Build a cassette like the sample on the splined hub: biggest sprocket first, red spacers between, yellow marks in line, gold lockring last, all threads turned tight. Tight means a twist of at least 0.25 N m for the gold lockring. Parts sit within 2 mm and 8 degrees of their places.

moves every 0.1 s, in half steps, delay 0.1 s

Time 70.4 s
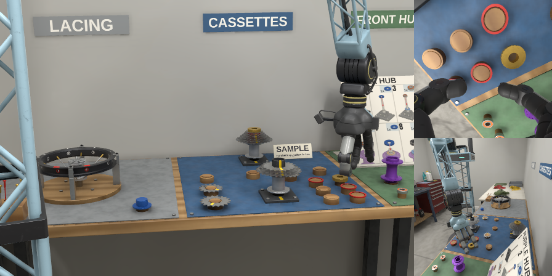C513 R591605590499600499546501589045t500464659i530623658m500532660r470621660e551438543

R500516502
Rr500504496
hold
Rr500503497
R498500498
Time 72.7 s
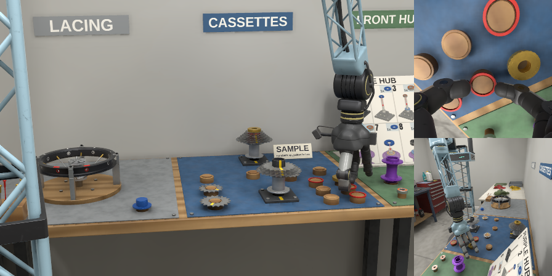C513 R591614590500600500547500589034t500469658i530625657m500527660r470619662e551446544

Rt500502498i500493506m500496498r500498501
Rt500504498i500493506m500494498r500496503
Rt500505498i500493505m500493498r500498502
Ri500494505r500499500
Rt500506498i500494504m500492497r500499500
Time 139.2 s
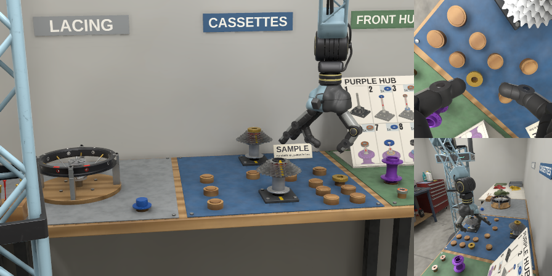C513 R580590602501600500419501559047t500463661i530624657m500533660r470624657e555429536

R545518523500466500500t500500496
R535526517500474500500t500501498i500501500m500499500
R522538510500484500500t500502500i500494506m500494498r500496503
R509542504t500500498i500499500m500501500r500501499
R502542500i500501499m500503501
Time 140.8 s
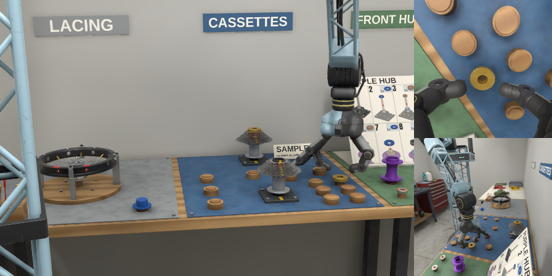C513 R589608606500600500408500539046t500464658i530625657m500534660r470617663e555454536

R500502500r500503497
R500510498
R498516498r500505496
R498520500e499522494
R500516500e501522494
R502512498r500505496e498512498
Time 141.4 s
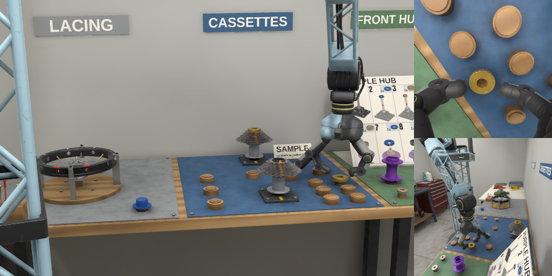C513 R589611606500600500408500539046t500464658i530625657m500534660r470619662e555458535

R500508500r500505496
hold
hold
hold
Rt500501500m500498500
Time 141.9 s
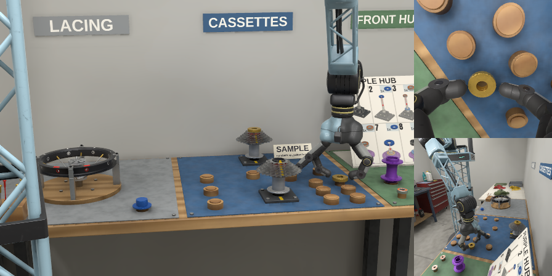C513 R589613606500600500408500539046t500464658i530625657m500534660r470623659e555459536

Rt500504500m500495500
Rt500508500m500492500
Rt500510500m500494500
Rt500506500m500495500
Rt500500499m500498499
Rt500501498i500496504m500493497r500499500
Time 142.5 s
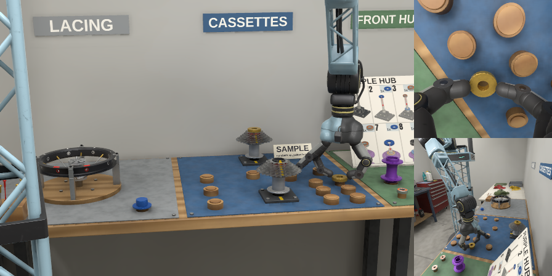C513 R589612606500600500408500539036t500470659i530625657m500529661r470623659e555459536

Ri500494505r500497502
Rt500503499i500493506r500496503
Ri500495504m500495499r500499501
Ri500494504
Rr500502498
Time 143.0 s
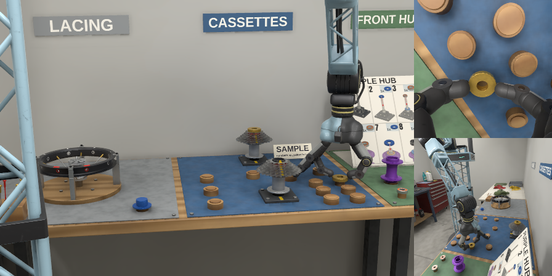C513 R589612606500600500408500539035t500469658i530618663m500527660r470615665e555459536

Ri500495503
R500498500i500496503
R500488500r500497502
R498474498500498500500t500504498r500495503
R491450494502490500500t500505498i500498501m500494498r500494504
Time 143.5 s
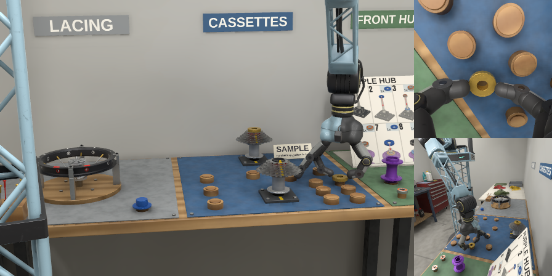C513 R589612606500600500408500539035t500469658i530611667m500527660r470616664e555458536

R479432490500480500500i500496502m500493497r500494504
R463418481500464500500t500505498i500495503m500492497r500493504
R444418473500448502500t500506498i500494504m500491497r500493504
R433420467500436502500i500493504m500490496r500493504
R427428464500430502500t500507497i500493504m500489496r500493504e509418463
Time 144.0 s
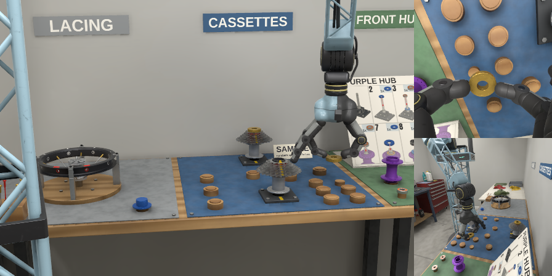C513 R580593602500600501400500510035t500469658i530605671m500527660r470605671e558433530

R424452461498426502500i500494503r500493504e506438467
R422478461498424502500i500495503r500494503
R420494461500422502500
R420500461500424502500i500497501r500497501
R420502461500426502500
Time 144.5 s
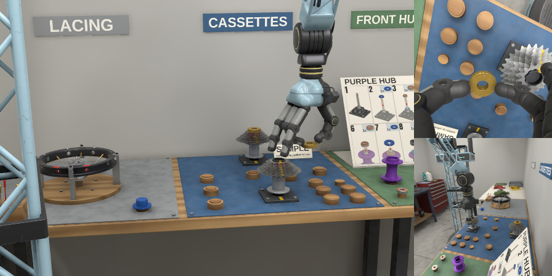C513 R560584592500600500417500445035t500469658i530597676m500527660r470597675e558420525

R425502464500430500500e496482501
R437504468498440500500e498490500
R450508474498452502500e497496506
R468514484500470502500e499506506
R483518491500484502500
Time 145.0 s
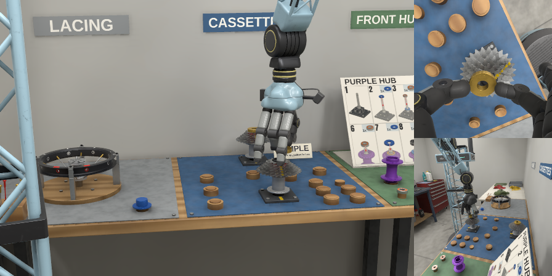C513 R543586584500600500457500410035t500469658i530595676m500527660r470595676e557418526

R493512497
hold
hold
R500500500500500500500
hold
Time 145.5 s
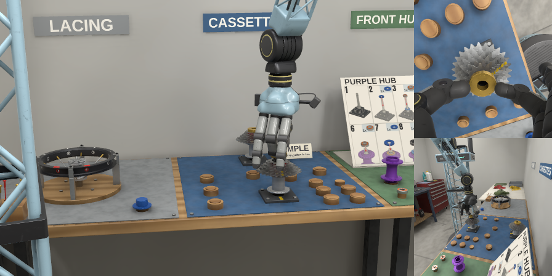C513 R542588583500600500461500408035t500469658i530595676m500527660r470595676e557419527

hold
R500502502
R500504502
R500506500
R500506498
hold
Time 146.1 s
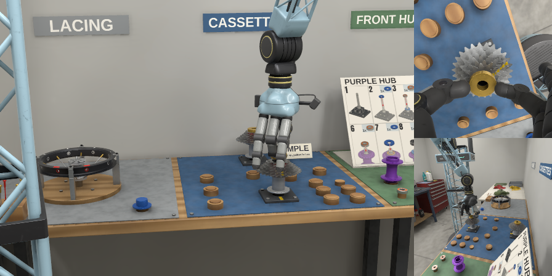C513 R542589583500600500461500408035t500469658i530595676m500527660r470595676e557420527

R500500500
R502500502
R500502502
R500504500
R498504498
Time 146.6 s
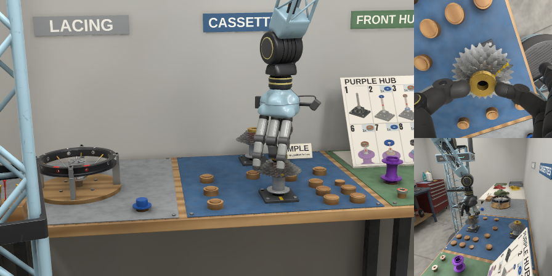C513 R542589583500600500461500408035t500469658i530595676m500527661r470595676e557421527

hold
hold
R500500500500512500500t500511496i500501499m500484493r500502499
R500500500500526500500t500514494i500501500m500479489r500501500
R500500500500546500500m500478489e500500500
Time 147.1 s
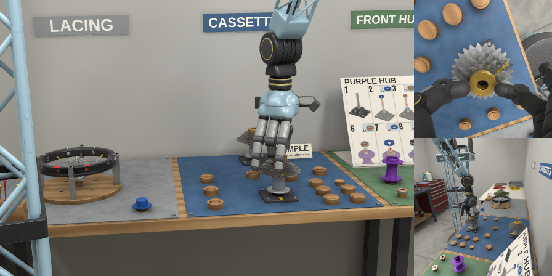C513 R542590583500600500453500412034t500469658i530596675m500527660r470596675e557421528

R498502500500562500500t500515494i500499501m500477489r500499501e494494511
R498502500500576500500e476478540
R498502500498582500500
R498502500498586500500
R498502500500586500500
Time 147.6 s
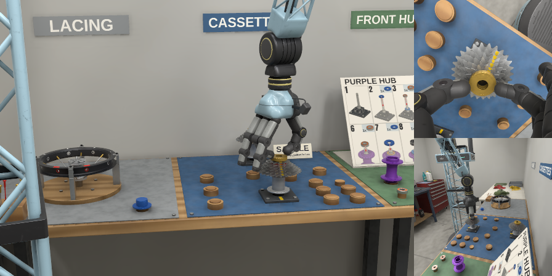C513 R542590583500600500408500460034t500469659i530595676m500527661r470595676e553416535

R498502500500586502500
R498502500498588502500
R498502500500588502500
R498502500500590500500
R498502500500592500500e478490530
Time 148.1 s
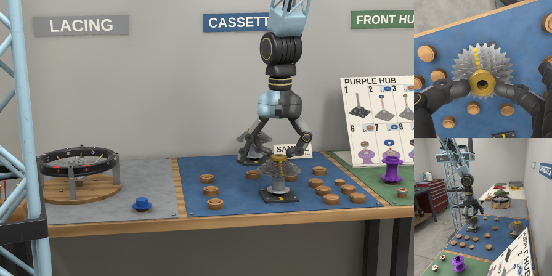C513 R542590584500600501407500537034t500469659i530595676m500527661r470595676e547413543

R498502502498594502500
R498502502500598502500
R498502500500602500500
R498502502500604500500
R498504502500606502500
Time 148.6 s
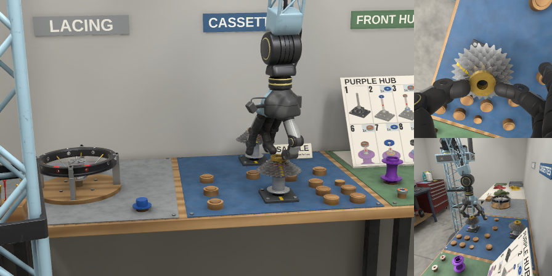C513 R542590584500600500471500596034t500469659i530595676m500527661r470595676e540409552

R498504500500606502500
R498504502500606500500
R498504502500608500500
R498504502500608500500
R498504502500608500500
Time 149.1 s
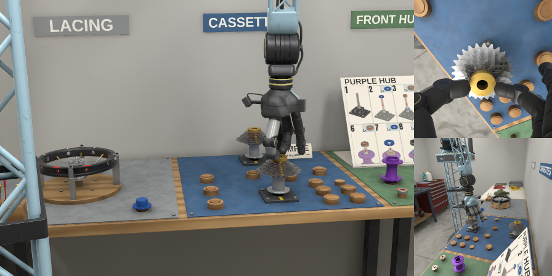C513 R543590583499600500563500578034t500469659i530595676m500527661r470595676e533408559

R498504502498606500500
R498504502498606500500
R498504502500608500500
R498504502500608500500
R498504502500606500500
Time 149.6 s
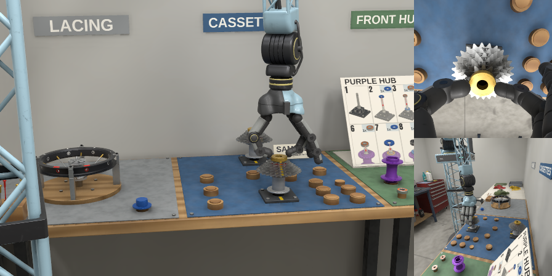C513 R543590583499600500600501492034t500469659i530595676m500527661r470595676e528408564

R498504502498606500500
R498504502498608500500
R498504502500608500500
R498504500500608500500
R498504500500606500500
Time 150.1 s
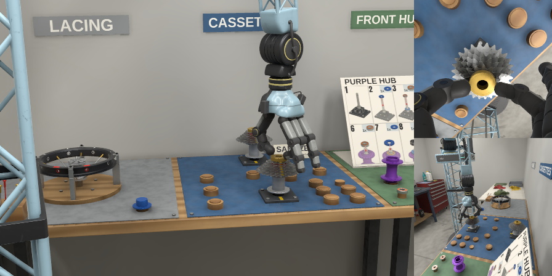C513 R542590583500600500550500413034t500469659i530595676m500527661r470595676e524408568

R498504500498606500500e483506517
R498504500498608500500
R498504500500608500500
R498504500500608500500
R498504500498608502500
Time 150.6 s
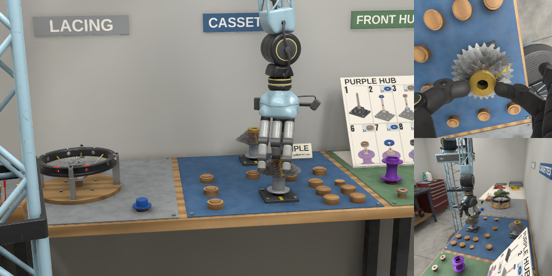C513 R542590583500600500457500410034t500469659i530595676m500527661r470595676e519408572

R498504500498608502500
R498504500500602500500
R498504500500584500500
R498504500500562502500
R498504500498534502500
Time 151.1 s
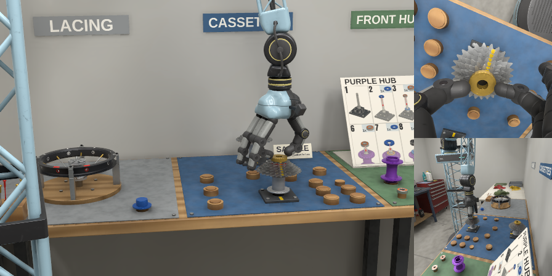C513 R542590584500600500405500469034t500469659i530595676m500527661r470595676e511410579

hold
R498504500500500500500
hold
hold
R498504500500496502500t500510495m500485493
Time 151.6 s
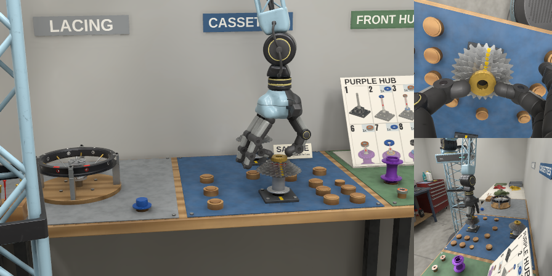C513 R542590584500600500403500475034t500469659i530595676m500527661r470595676e510410580

R498504500500490502500t500502499m500496499
R498504498500478500500t500499500m500501500
R498504498500462500500
R498504498500432500500t500499500m500502500
R498502500500406502500t500498500
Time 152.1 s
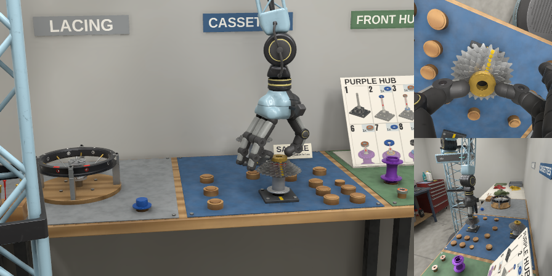C513 R542590583500600500414500449036t500468659i530595676m500528661r470595676e513409578

R500502500500392502500t500496500m500505500
R500502500500388500500t500494500i500512494m500505500r500512494
R500500500502388500500t500496499i500519489r500517491
R502498498502390500500t500499499i500523486m500501499r500518489
R500500498502392500500t500501499r500513491
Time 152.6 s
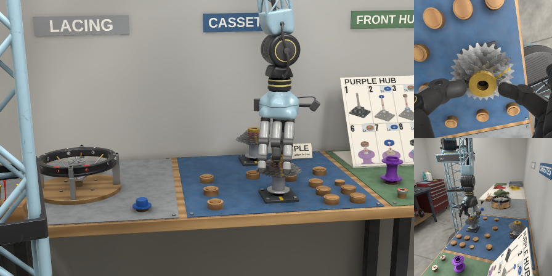C513 R542590583500600500487500401046t500463658i530608669m500533661r470608670e519409573

R500500500500392500500i500511491r500510492
R500500500500390500500i500506494r500510492
R500498502500390502500t500501500i500505496r500508494
R500500500500392502500
R502500498502392500500
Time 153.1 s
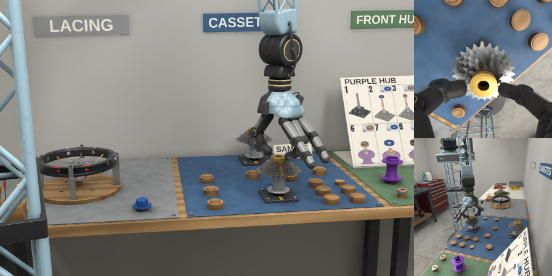C513 R542590583500600499582500443044t500465658i530625657m500532660r470624658e524408568

R500500500502392500500r500501499
R500500500500390500500
R500500500500390500500e522502480
R500500500500392500500
R500500500502388500500r500502498
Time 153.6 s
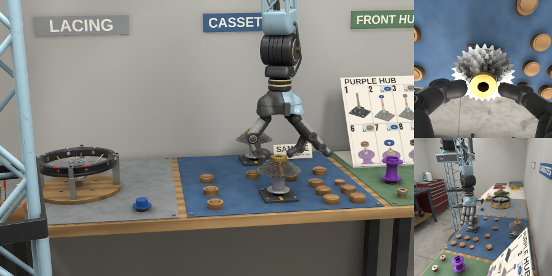C513 R542590584500600500593500537044t500465658i530625657m500532660r470623658e529408563

R500500500502388500500
R498500500500390500500
R500500500500392500500
R500500500500392500500
R500498498500392500500
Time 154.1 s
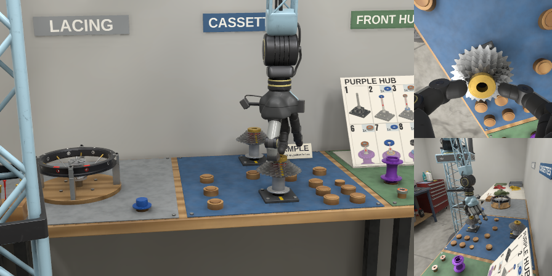C513 R542590584500600500517500598044t500465658i530625657m500532660r470623659e535409557

R498498500500390500500
R498500500500392500500
R500500500500396500500
R500500498500400500500e545518445
R500500498500404500500e543518447
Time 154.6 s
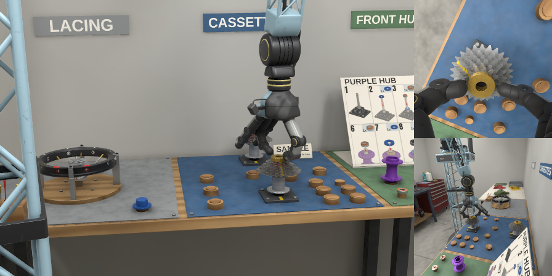C513 R542590584500600500429500570044t500465658i530625657m500532660r470623659e544412547

R500500498502406502500
R500500500502408502500
R500500498500412500500
R500500498500412500500
R498500500500412500500
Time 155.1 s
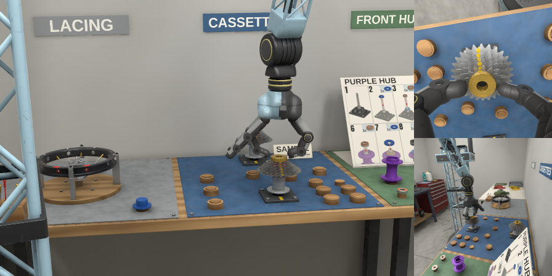C513 R542590583500600500400500494044t500465658i530625657m500532660r470623659e551416537

R500500498502412500500
R500500500502414500500e520516467
R500500498500416500500e520518467
R500500498500416500500
R500500500502422500500
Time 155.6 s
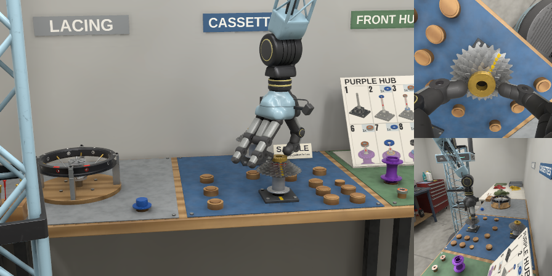C513 R542590583500600500433499425044t500465658i530625657m500532660r470623659e556419531

R500500500502434500500e506506489
R500500500500458500500
R500500500500482500500
hold
hold
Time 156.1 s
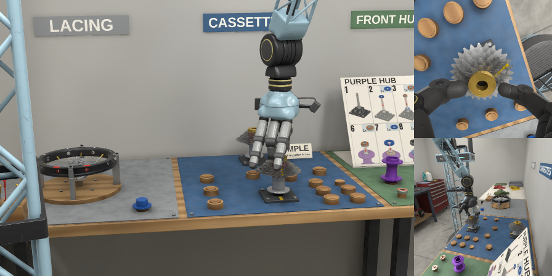C513 R542590583499600500462500408044t500465658i530625657m500532660r470623659e556420530

R500498500500506500500t500503500m500499500r500502498
R502500500500510500500t500506500m500496500
R502500500500512500500t500509500m500492500
R500500500500516500500t500510500m500490500
R498498498500532500500t500501499m500498499r500502498e500500500
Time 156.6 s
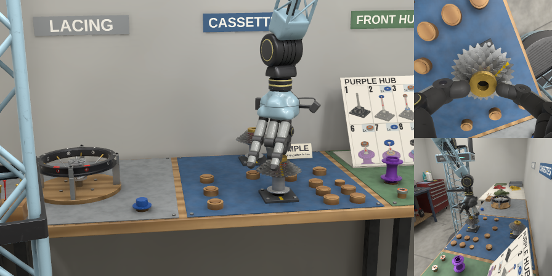C513 R542590584499600500454500411035t500470659i530625657m500529661r470622659e556420530

R498500498500550500500t500505497i500497503m500490495r500499500
R498502498500568500500t500510494i500493506m500483491r500496503e476482540
R498502500498580500500t500513493i500492506m500481490r500493505
R500500500498586500500t500515493i500492506m500480490r500494504
R498500500500588500500i500492506r500496503
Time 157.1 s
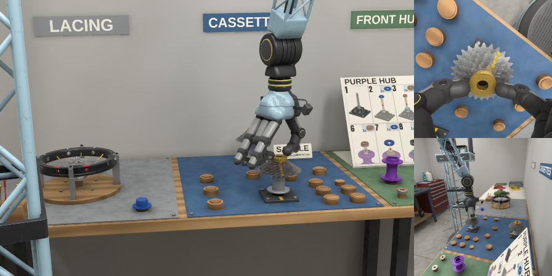C513 R542590583500600500411500454035t500469658i530616664m500528660r470610669e552416537

R498500500500590500500i500492505r500499500
R498500500498592500500i500492505r500501499
R498500500498594502500i500492505r500501499
R498500500500596502500t500515493i500492505
R498500500500598500500i500492505
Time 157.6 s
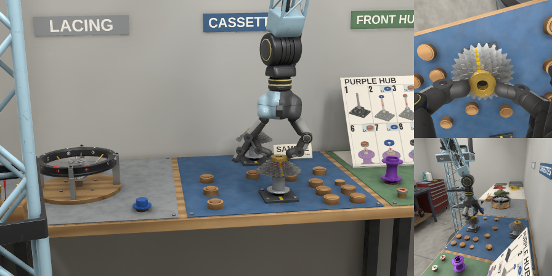C513 R542590584499600500407500536035t500469658i530605671m500528660r470603673e546412545

R498500500500600500500i500493504
R498500502500604500500
R498500502500606500500
R498500502500608500500
R498500502500608500500
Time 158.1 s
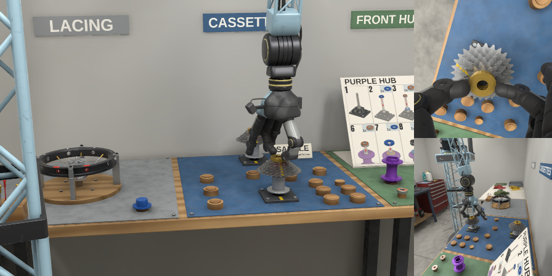C513 R542590584500600500474500596035t500469659i530598675m500527660r470603673e536409556

R498500502500608500500
R498500502500608500500
R498500502500610500500
R500500502500608500500
R500500502500608500500
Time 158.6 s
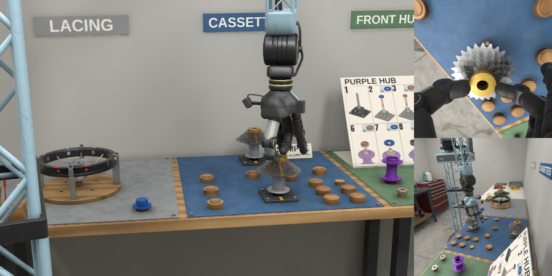C513 R543590583500600500566500575035t500469659i530598675m500527660r470603673e530408562

R500500502500608500500
R500500502500608500500
R500500502500608500500
R500500502500608500500
R500500502500608500500
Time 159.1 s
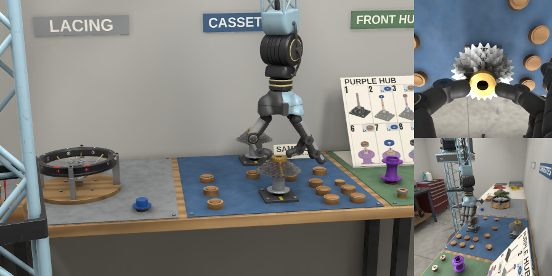C513 R542590583500600500599500488035t500469659i530598675m500528660r470603673e526408566

R500500502500608500500
R500500502498608500500
R500498500498610500500
R500498500500610500500
R500500500500608500500e486500512
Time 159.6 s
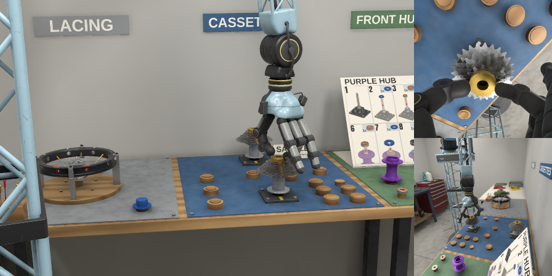C513 R542590583500600500544500410035t500470659i530598675m500528660r470603673e521408571

R500498500500608500500
R500498500500608500500
R500500500498608500500
R500498498498606500500
R500498498498606500500
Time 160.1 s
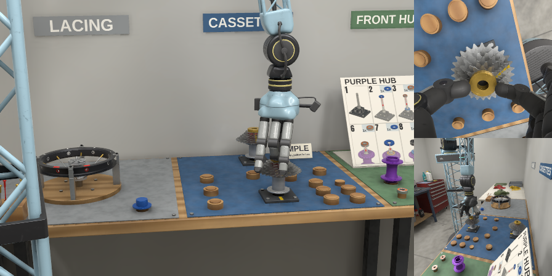C513 R542590583500600500450500413034t500470659i530598675m500528660r470603673e514409576

R498500498500608500500
R498498498500596500500
R498498498500578500500
R498498498498550500500
R498498498498522500500t500515492i500499500m500480491
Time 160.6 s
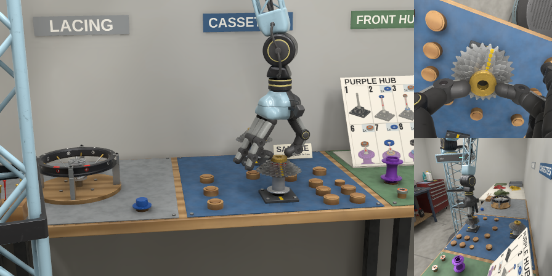C513 R542590584500600500404500473034t500470659i530598675m500528660r470603673e505412583

hold
hold
R498498498500494500500t500511494i500499500m500485494r500503498
R498498498500490500500t500503499i500500501m500495499r500501499
R498498498500478500500t500499500i500501500m500501500r500501500
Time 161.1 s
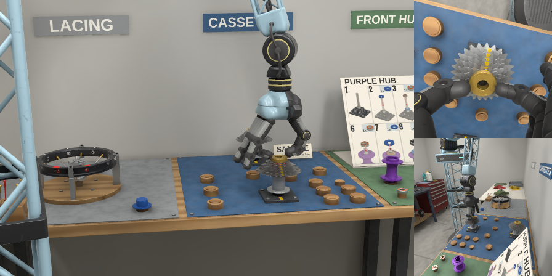C513 R542590584500600500404500472034t500470659i530597676m500528660r470602674e504412584

R498498498500462500500
R500500498500434500500t500499500m500502500
R500500500502410502500t500498500m500502500
R500500500502396502500t500496500i500503498m500504500r500502499
R502500498502392500500t500495500i500505497r500503498
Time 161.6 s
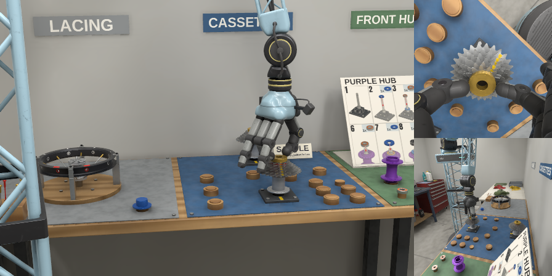C513 R542590583499600500431499427038t500468659i530598676m500529660r470603673e510410580

R500500498500390500500t500497499i500515491r500512492
R500500500500390500500t500499499i500516490r500513491
R500500502502390500500i500516489r500511492
R502500498502390500500i500513490
R502500498500390500500i500510492r500508493
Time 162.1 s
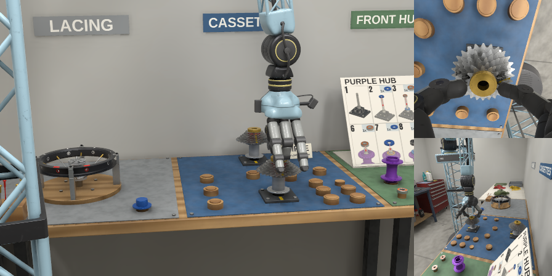C513 R542590584500600500525500403044t500465658i530616664m500532660r470616665e519409573

R500500500500392500500r500508493
R500500502500392500500r500507494
R500500500502392502500
R500498500502390502500i500501499
R500498498500390500500
